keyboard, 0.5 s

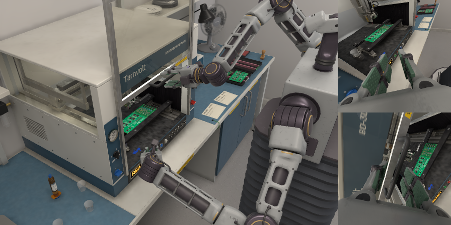R -6 646 1175, -79 35 51, 29 94 -18, 45. L -75 888 962, -4 48 88, 99 -9 9, 29. Camera 1117, 0 58 82, 100 1 0

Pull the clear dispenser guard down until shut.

R> d1 f2 x36
